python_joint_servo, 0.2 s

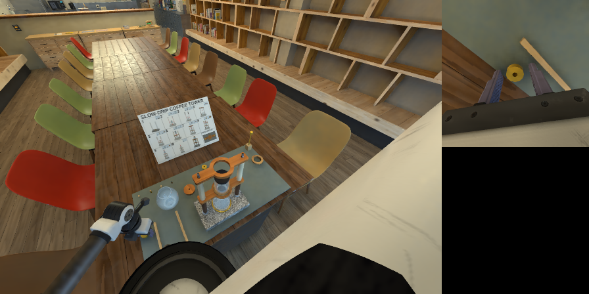R joints -88 76 114 125 115 80 -8, 564 132 748, 0 0 -100, -57 -82 0, 48. Torso joints 672. Base. Head -32 46. Camera 238 -43 1465, 59 -37 -72, -53 -85 0
arm.servo_j([-1.539, 1.325, 1.986, 2.182, 2.014, 1.391, -0.133])
arm.gripper.move(0.048)
torso.move(0.672)
base.move(0.000, 0.000, 0.000)
head.move(-0.557, 0.806)

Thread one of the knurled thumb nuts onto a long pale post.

arm.servo_j([-1.542, 1.325, 1.987, 2.183, 2.015, 1.390, -0.132])
arm.gripper.move(0.008)
